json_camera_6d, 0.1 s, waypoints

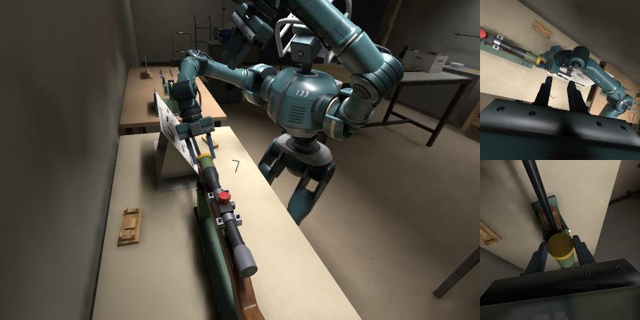R -115 -8 746, 25 94 21, 94 -29 19, 49. L -27 -260 608, -56 63 53, -42 -77 48, 30. Base. Camera 629, 7 -83 -55
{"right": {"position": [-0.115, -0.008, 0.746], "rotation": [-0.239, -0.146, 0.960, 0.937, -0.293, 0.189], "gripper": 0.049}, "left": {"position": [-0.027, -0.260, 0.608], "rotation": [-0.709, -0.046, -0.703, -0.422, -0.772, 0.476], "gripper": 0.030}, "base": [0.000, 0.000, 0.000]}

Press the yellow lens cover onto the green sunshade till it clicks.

{"right": {"position": [-0.116, -0.002, 0.749], "rotation": [-0.193, 0.010, 0.981, 0.940, -0.284, 0.188], "gripper": 0.039}, "left": {"position": [-0.027, -0.260, 0.608], "rotation": [-0.710, -0.046, -0.703, -0.422, -0.772, 0.476], "gripper": 0.030}, "base": [0.000, 0.000, 0.000]}
